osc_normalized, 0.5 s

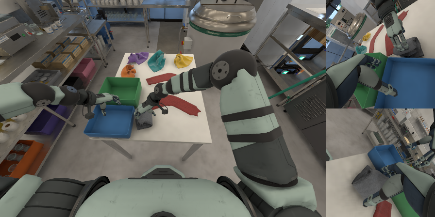R 434 99 870, 0 -1 -100, -22 98 -1, 81, tips 12 -11 103, 18 89 104, 3 89 106, -10 90 102. L 437 264 948, -1 1 -100, -79 61 1, 80, tips 12 7 104, 17 -86 105, 3 -86 105, -11 -86 103. Base. Head 0 56. Camera 125 2 1411, 56 0 -83, 0 -100 0

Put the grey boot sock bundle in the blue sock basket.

[0.003, -0.008, -0.223, 0.000, 0.000, 0.000, -0.99, 0.000, 0.000, 0.000, 0.000, 0.000, 0.000, 0.000, 0.000, 0.000, 0.000, 0.000, 0.000, 0.000, 0.000, 0.000, 0.000, 0.000, 0.000, -0.99, 0.000, 0.000, 0.000, 0.000, 0.000, 0.000, 0.000, 0.000, 0.000, 0.000, 0.000, 0.000, 0.000, 0.000, 0.000, 0.000, 0.000]
